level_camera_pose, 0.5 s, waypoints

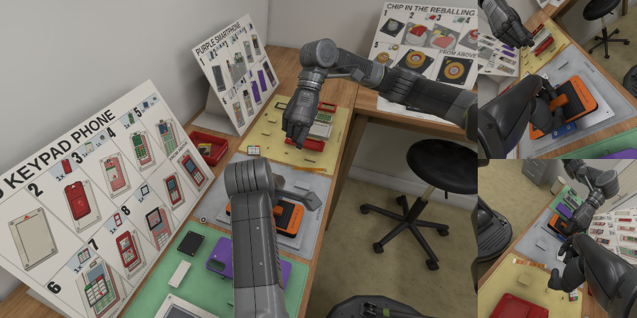R 165 448 567, 0 100 0, -40 0 -92, 18, tips 17 24 107, 17 70 108, 6 43 74, -10 40 66, -21 39 59. L 70 512 392, 0 100 0, -39 0 -92, 7, tips 17 -31 106, 18 -62 108, 6 -45 65, -10 -43 58, -22 -41 53. Base. Camera 1358, 0 67 75, 100 1 0
R541612392500600500460500408018t500500500i500500500m500500500r500500500l500500500 L518628348500600500461500408007t500500500i500500500m500500500r500500500l500500500 B500500500

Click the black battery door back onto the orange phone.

Rt500499500m500500499l500500499 L518631348500600500460500408000t500498499i500505498m500500499
